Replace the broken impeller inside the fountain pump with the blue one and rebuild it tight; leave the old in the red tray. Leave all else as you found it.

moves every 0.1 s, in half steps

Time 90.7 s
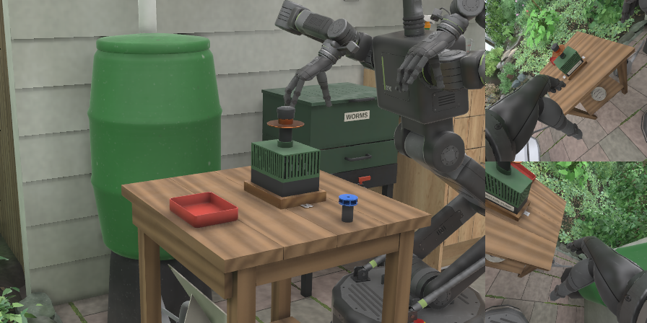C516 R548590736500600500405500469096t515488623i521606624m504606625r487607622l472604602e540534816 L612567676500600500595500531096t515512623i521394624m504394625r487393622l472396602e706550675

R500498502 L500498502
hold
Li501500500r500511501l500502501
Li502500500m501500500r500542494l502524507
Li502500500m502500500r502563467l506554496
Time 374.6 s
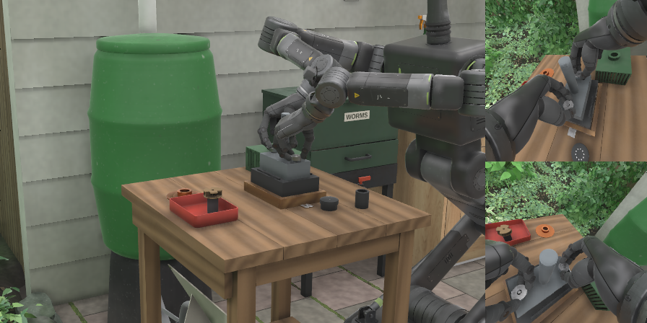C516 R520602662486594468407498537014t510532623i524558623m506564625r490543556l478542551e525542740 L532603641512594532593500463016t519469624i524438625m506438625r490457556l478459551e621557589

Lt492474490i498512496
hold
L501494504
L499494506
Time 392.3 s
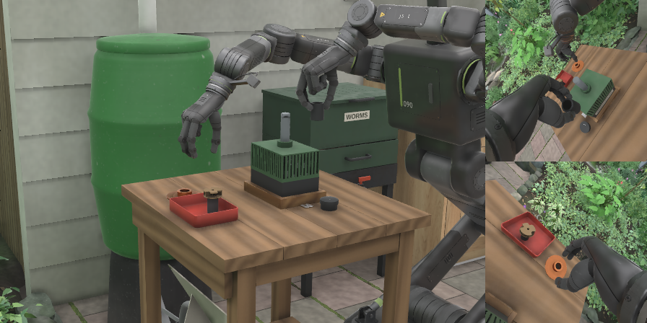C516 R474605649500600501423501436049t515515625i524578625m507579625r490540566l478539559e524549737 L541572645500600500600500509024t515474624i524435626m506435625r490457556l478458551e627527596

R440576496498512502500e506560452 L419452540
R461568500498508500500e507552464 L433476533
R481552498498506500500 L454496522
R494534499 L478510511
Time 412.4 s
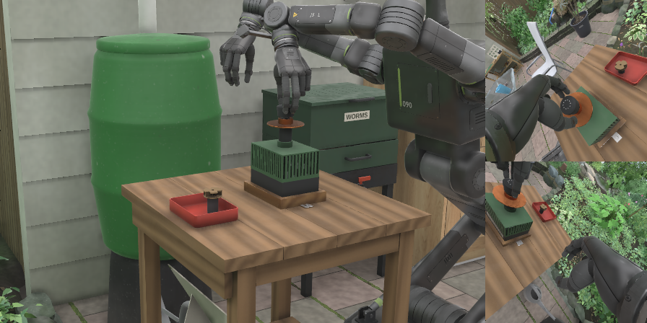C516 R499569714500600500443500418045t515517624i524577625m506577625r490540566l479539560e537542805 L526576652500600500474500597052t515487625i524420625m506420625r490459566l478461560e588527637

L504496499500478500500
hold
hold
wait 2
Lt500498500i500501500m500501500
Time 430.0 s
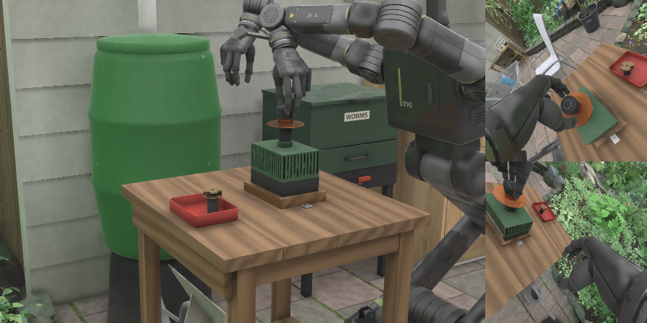C516 R499569714500600500443500418045t515517624i524577625m506577625r490540566l479539560e537542805 L526576652500600500469500595052t515487624i524420625m506420625r490460566l479460559e588527640

hold
L502498500t500498500i500502500m500501500
L502498500500502500500t500493500i500507500m500507500
Lt500489500i500511500m500511500
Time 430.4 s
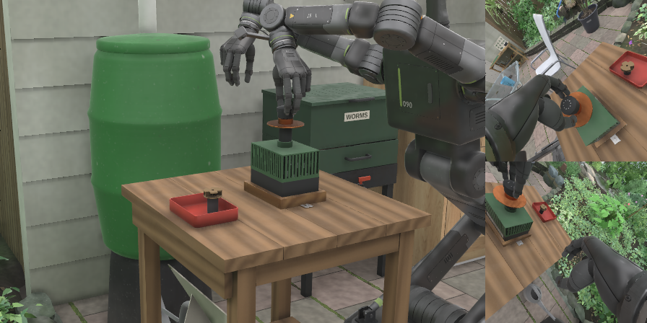C516 R499569714500600500443500418045t515517624i524577625m506577625r490540566l479539560e537542805 L526577652500600500469500595043t515483624i524425625m506424625r490460566l479460559e588527640

L504498499500504500500t500495500i500502500m500502500
L504498499500516500500t501490498i500503499m500503499r500500498l500500498
L502498502500534500500t502483496i499507498m500506497r500500497e507504474
L504498499500556500500t501483496i499509499m500508498r500500497l501500497
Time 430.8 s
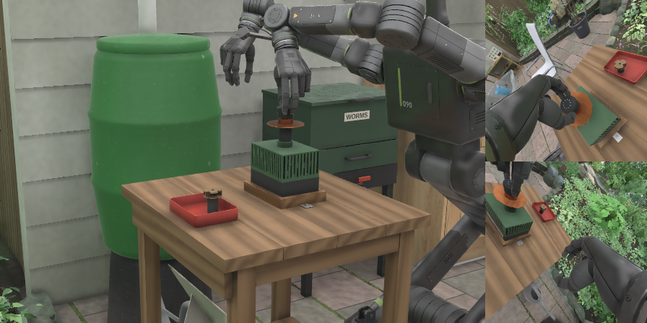C516 R499569714500600500443500418045t515517624i524577625m506577625r490540566l479539560e537542805 L526577652501600500484501599036t516478624i524426625m506426624r490460564l479460557e589526638

L503498497502576502500t500483496i499511498m500510497r500500497e535484442
L503496497502596502500t500483496m500510498r500500497l501499498
L502498500500610500500i499510498m500509498r500500497l500500498
L502498500500618500500t500482496r500500497l500500498
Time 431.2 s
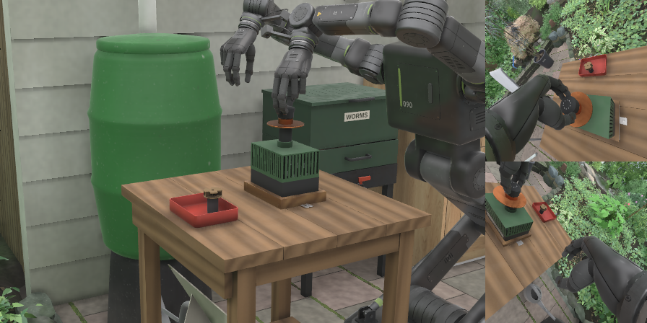C516 R499569714500600500443500418045t515517624i524577625m506577625r490540566l479539560e537542805 L526577652500600500540500592036t515478624i524427625m506427625r490460561l479460555e597524624

L502498500500620500500
L502498500502620500500r500499497l500499498e558534410
L502498500502620500500
L502498500502616502500
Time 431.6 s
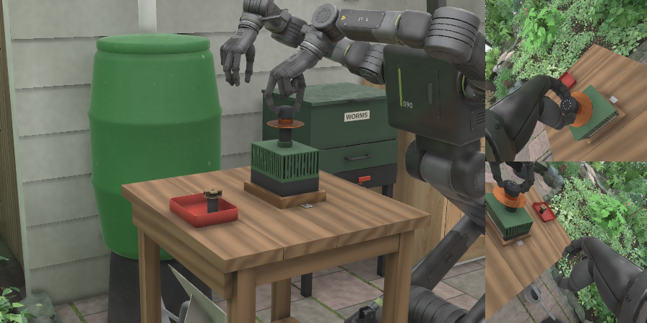C516 R499569714500600500443500418045t515517624i524577625m506577625r490540566l479539560e537542805 L526577652501600500597499523036t515479624i524428625m506427625r490459557l478459552e608530606

L502498500500610502500r500499499l500499499
L502498500500608502500e515556464
L502498500500606500500
L502498500500608500500t502481496i499508499m500508498r500498499l500500499e472584496
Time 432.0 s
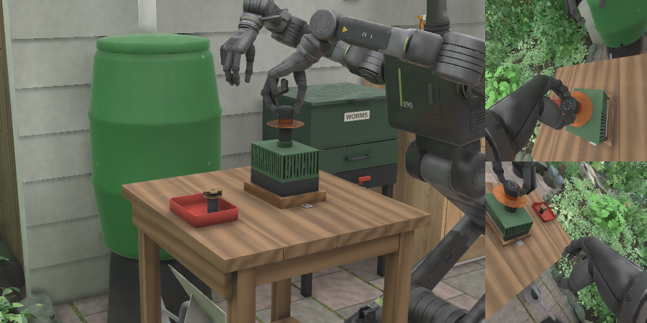C516 R499569714500600500443500418045t515517624i524577625m506577625r490540566l479539560e537542805 L526577652501600500592499461036t515479624i524428625m506428625r490459557l478458551e611542598

L502498500500612500500
L502498500500610502500
L502498502500602502500
L503498503500586500500
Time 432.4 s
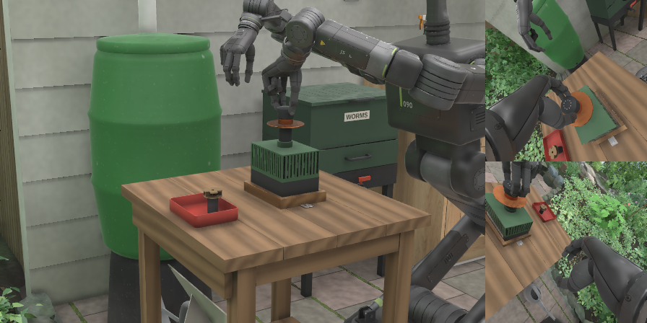C516 R499569714500600500443500418045t515517624i524577625m506577625r490540566l479539560e537542805 L526577652499600500536501407036t517479624i524428625m507428625r490457556l478458551e602554603

L503498503500566498500t499481495i499509498
L503498503500544498500
L504498501500522500500
L504498501498508500500
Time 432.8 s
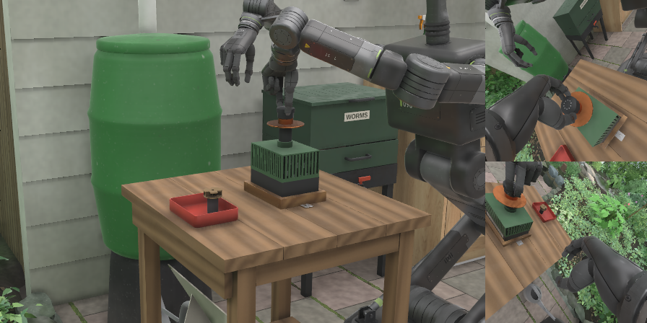C516 R499569714500600500443500418045t515517624i524577625m506577625r490540566l479539560e537542805 L526577652500600501511501401036t516479624i524428625m507428625r490457556l478458551e595555610

hold
hold
Lt499489498i500505499m500504499
L502498502500496500500t500499500i500501500m500501500
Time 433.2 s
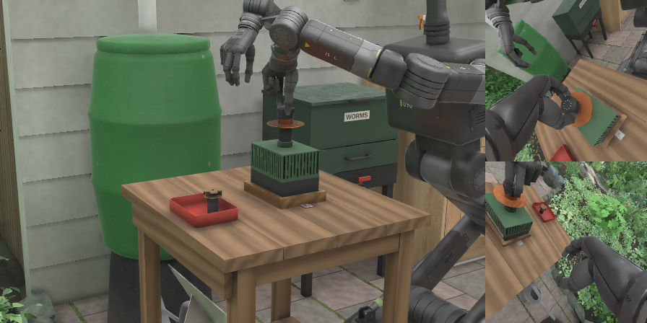C516 R499569714500600500443500418045t515517624i524577625m506577625r490540566l479539560e538542805 L526577652500600500511500401037t516480624i524428625m507428625r490457556l478458551e595554610

L502498502500484500500t500501500i500499500m500499500
L504498499500466500500t500501500i500498500m500498500
L504498499500444500500t500501500i500497500m500497500e537496461
L504498499500424500500t501501500i500497500m500497500
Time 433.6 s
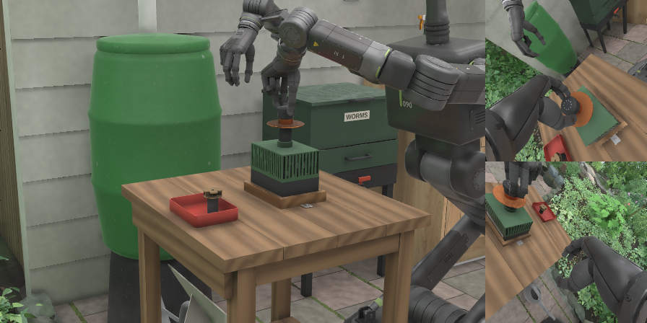C516 R499569714500600500443500418045t515517624i524577625m506577625r490540566l479539560e538542805 L526577652500600500532500405041t515482625i524426625m507426625r490457556l478458551e599555606

L504498499500408500500t501505500i500494500m500494500r500501502l500501501
L504500499500398500500t500504500r500502506l501502506
L502496500500394500500r500501505l500501504e540452477
L502496502500394502500t499501500r500501503l500501503
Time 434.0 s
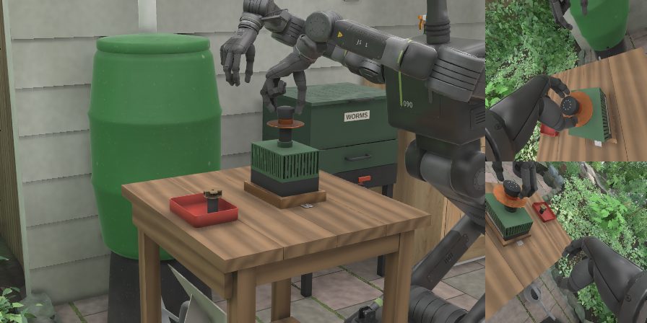C516 R499569714500600500443500418045t515517624i524577625m506577625r490540566l479539560e538542805 L526577652501600499588499453051t516487625i524420625m507420625r490459561l478460555e609549598

L504496501502394502500r500500502l500500502
L504498499502392502500
L502498500502388500500r500500502l501500502e474444540
L500498500500384500500r500500502
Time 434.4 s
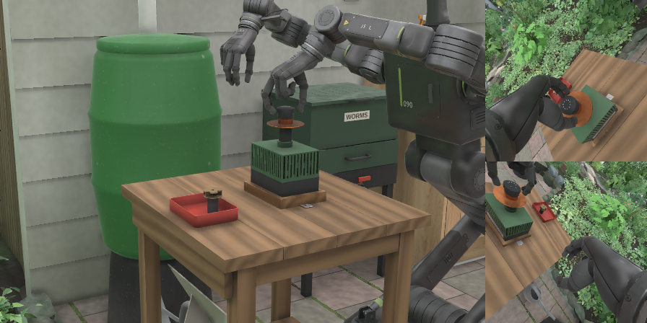C516 R499569714500600500443500418045t515517624i524577625m506577625r490540566l479539560e538542805 L526577652500600500597500525052t515487625i524420625m507420625r490459563l478460557e609538602

L500496502500382500500l500500502e445446579
L502498500500380500500r500500502l500500502
L502498500500378498500
L504498499500378498500r500501501e443466606
